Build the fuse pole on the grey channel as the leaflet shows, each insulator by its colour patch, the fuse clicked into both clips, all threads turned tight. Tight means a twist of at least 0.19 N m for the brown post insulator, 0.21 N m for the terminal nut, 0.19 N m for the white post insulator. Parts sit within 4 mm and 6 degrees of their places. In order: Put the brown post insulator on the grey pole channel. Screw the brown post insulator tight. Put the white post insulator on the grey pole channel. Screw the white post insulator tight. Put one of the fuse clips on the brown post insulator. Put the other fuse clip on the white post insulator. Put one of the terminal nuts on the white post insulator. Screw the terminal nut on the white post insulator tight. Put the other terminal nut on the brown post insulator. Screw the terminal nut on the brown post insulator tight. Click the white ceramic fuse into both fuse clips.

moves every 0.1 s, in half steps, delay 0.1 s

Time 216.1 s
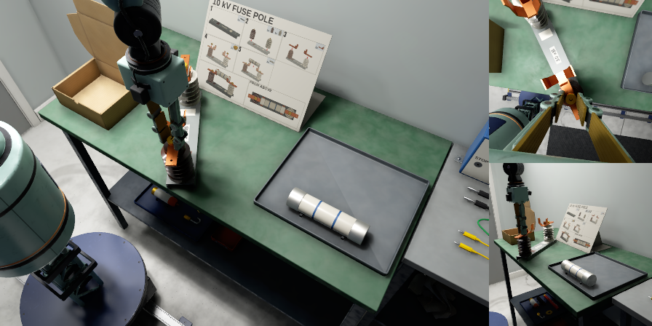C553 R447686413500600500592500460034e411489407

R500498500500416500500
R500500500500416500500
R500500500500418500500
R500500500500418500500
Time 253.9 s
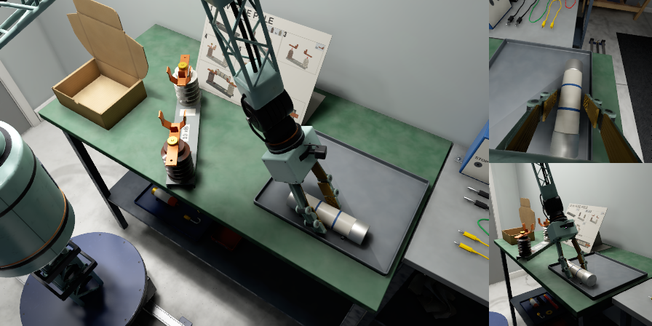C553 R545721377544584470444500417065e466539400

hold
hold
hold
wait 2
R495472503501498502500
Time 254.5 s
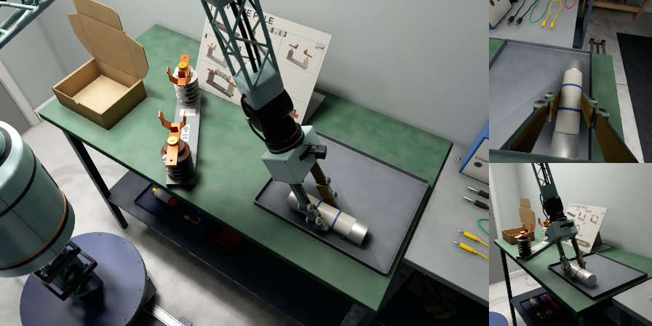C553 R545721377545584470444500417054e466539400

R488442508500492504500
R465418524500480509500
R443414542500468513500
R427422552499458516500
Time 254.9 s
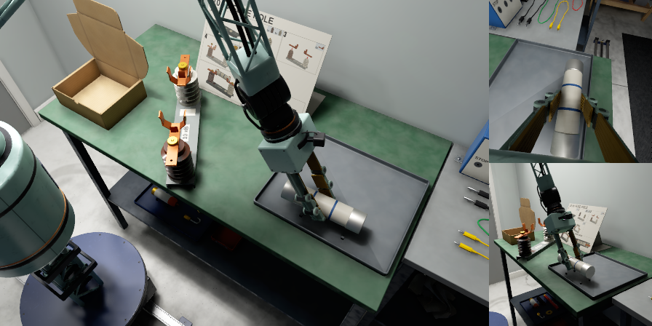C553 R538708382543587477456497410054e456526399

R421432557500454518500
R419444558502452517500
R418448559503452514500
R417450557502452513500
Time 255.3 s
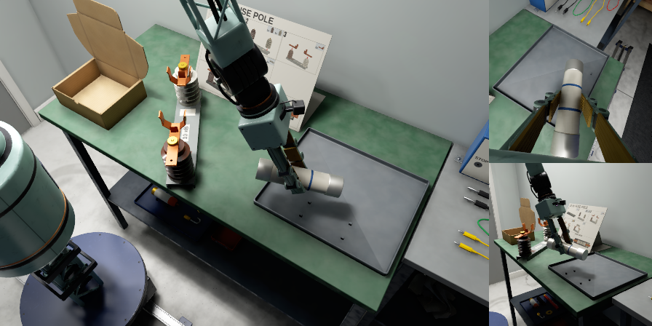C553 R522696394538592491490495401054e441510399

R419454554504452512500
R427462550504456512500
R436468541504462509500
R442470540505466506500
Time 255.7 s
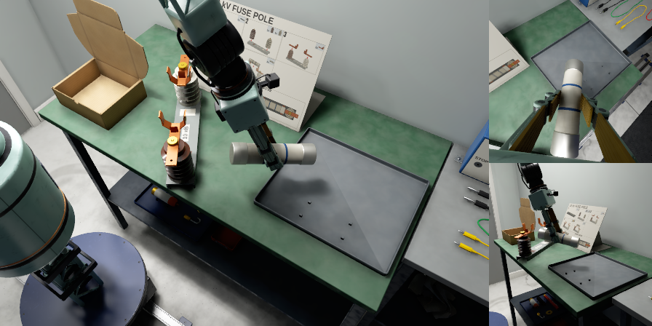C553 R508688405532595504522497403054e430501398

R435466544504462504500
R424456554506452504500
R418452559508448503500
R409454559509446504500
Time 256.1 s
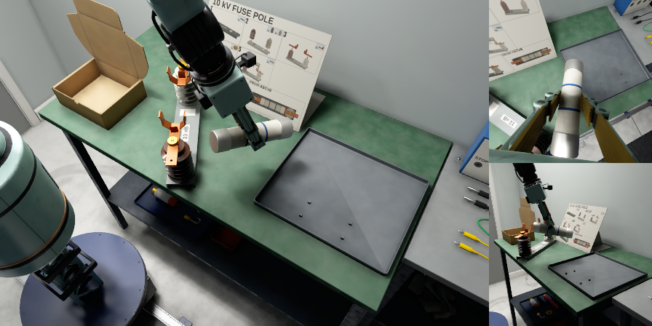C553 R493680415526595517552501415054e419494398

R416452560511446499500
R411454560511446499500
R417452562513446498500
R416454560513446498500
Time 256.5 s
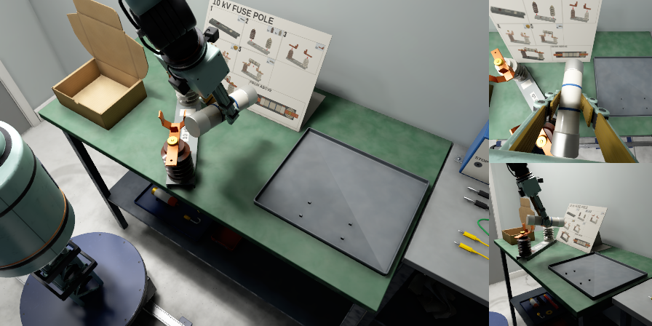C553 R476671428519593532580504441054e407487398

R417460557513448496500
R419464556515450495500
R425470555515450495500
R427480552515452495500
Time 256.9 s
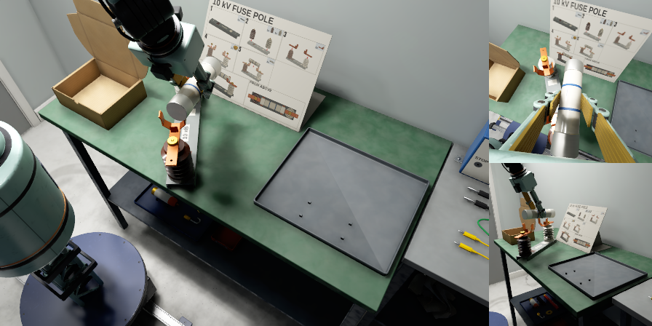C553 R459664440509589545596503474054e399483398

R435496548515458495500
R442514540513464496500
R460528527510476497500
R481536512504488500500
